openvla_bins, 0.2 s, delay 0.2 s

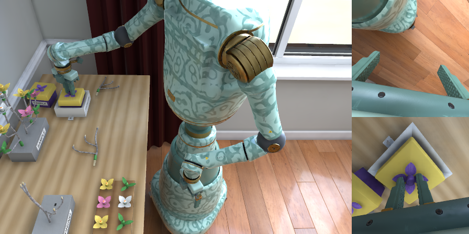R -497 -121 1339, -4 72 69, 89 35 -31, 22. L 57 321 1195, -3 71 70, 45 64 -62, 110. Base. Camera 1752, 4 -72 -70

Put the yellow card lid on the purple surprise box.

128 125 124 128 128 128 68 128 128 128 128 128 128 255 128 128 128
